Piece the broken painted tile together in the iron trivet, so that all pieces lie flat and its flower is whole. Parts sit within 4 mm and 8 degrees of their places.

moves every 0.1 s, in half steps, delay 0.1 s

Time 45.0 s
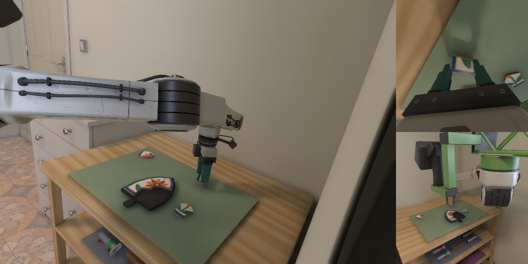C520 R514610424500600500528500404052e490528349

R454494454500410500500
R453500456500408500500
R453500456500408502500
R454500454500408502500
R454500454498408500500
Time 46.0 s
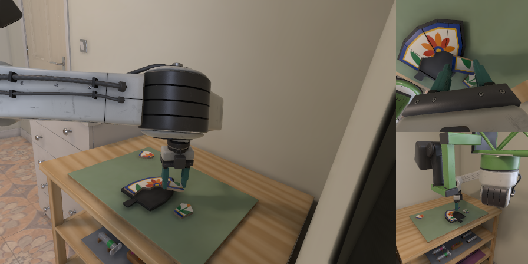C520 R490608401501600501593499538052e491522322

R453504456498410500500
R459506460500418500500
R466508465500430500500
R477508479500454500500
R487506488498476500500
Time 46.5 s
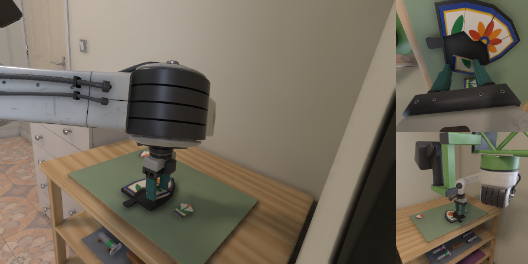C520 R479609390500600501541499591052e490521313

R495502495498490502500
hold
hold
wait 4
R500502502
hold
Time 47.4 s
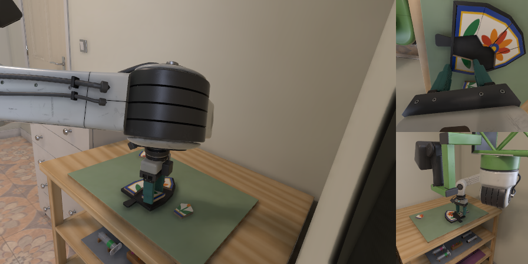C520 R478610388500600500530500595052e490521313

R498504502
R498506500
R500508500
R500508500
R500510500
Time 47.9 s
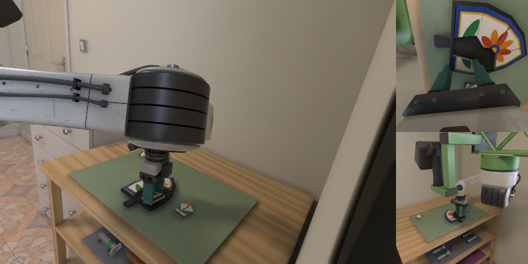C520 R477612389500600500530500595052e490522313

R500510498
hold
R501502496500500500510
R500502498500500500505
hold
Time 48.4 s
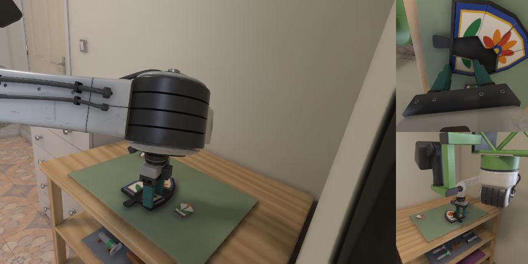C520 R477614388500600500530500595052e491524313

hold
hold
hold
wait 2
R500490498
R500482498
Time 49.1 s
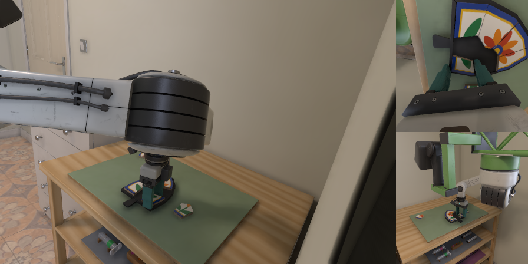C520 R478614388500600500530500595057e491524313

R502474498500502500500
R508472499500508500516
R525474497500528500500
R543482496500550500500
R564494492502574500500e497508477
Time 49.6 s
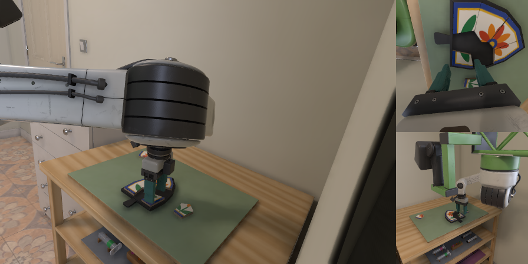C520 R480608388500600500538500592057e490520311

R578506488502588500500
R576514488500588500500
R564516490500576498500
R543514494500550498500
R525510495500526500500
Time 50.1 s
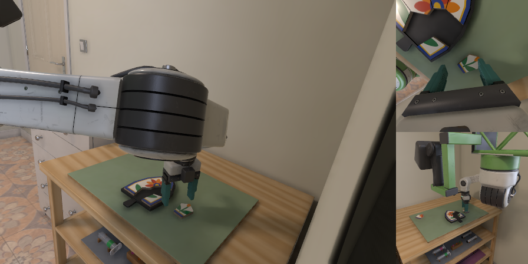C520 R498609385500600500590500545073e489523308

R508504499500510500500
hold
hold
hold
hold
hold
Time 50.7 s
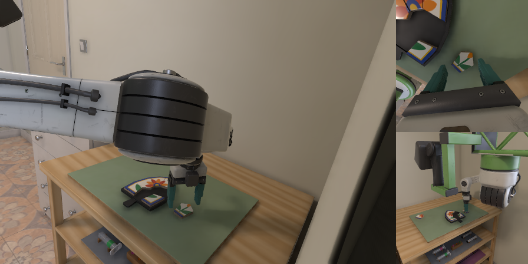C520 R501611385500600500594500533073e490524308

hold
R500506500
R500512500
R500518500500502500500
R500518500
R500518500
R500514500
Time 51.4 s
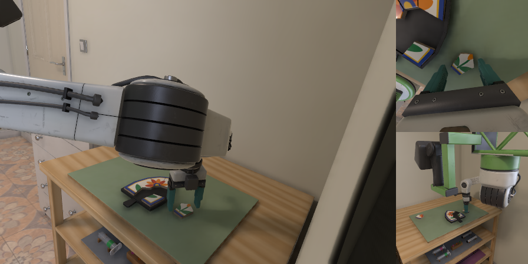C520 R501614385500600500595500533073e490525308

R500508500
R500504500
hold
hold
hold
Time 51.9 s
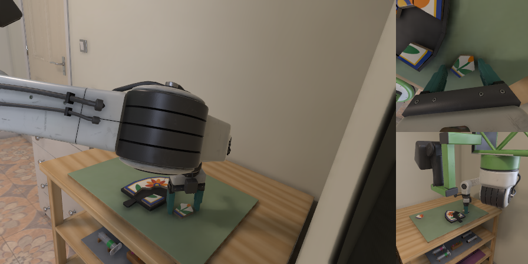C520 R501616385500600500595500533073e490527309

R500500498500500500480
hold
hold
hold
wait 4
R498490502
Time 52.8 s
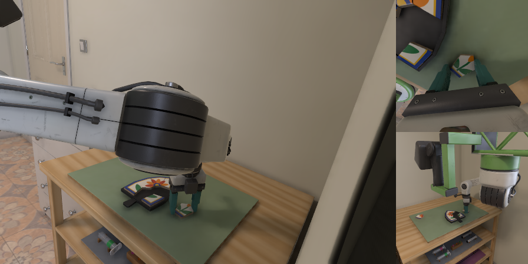C520 R501616385500600500595500533057e490527309

R496480501
R483470506500498500500
R464466511
R441466521500496500500
R422474526500494500500
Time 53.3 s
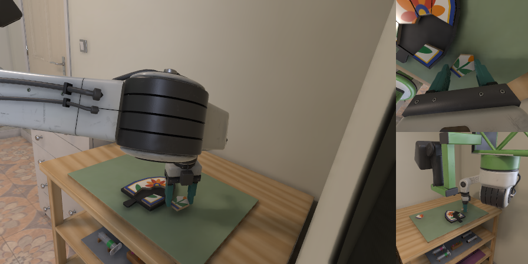C520 R496610387500600500594500534057e490523309

R411488531500494500500
R409498531500494500500
R418504528500494500500
R430508523500496502500
R454508516500498502500
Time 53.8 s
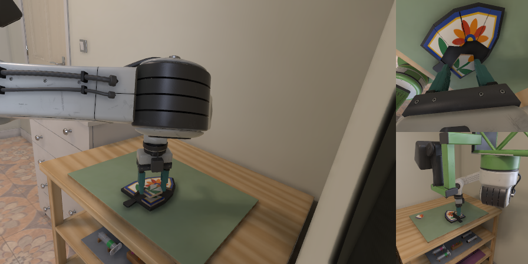C520 R474609394501600500592499539057e491520318

R475506509500498500500
R490504503
hold
hold
R500498498
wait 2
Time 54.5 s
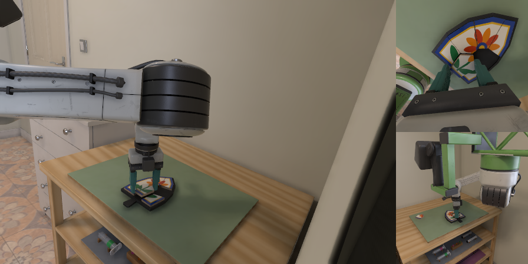C520 R469610396500600500592500540057e491521322

hold
R500500500
R500502498
R500504498
R500504498
R500504500
R500506500
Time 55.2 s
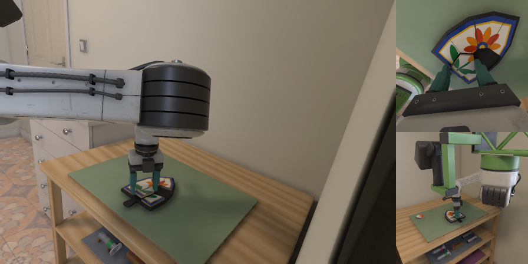C520 R469611395500600500592500540057e491521322

R500506500
R500506500
R500504500
R498502500500498500500
hold
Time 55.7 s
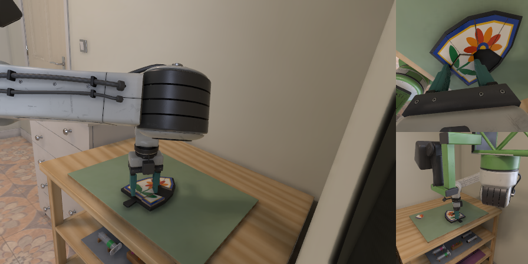C520 R469612395500600500592500540057e491522322

hold
R500500500
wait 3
R500498500500500500510
R500498500500500500505
hold
R500500500
hold
hold
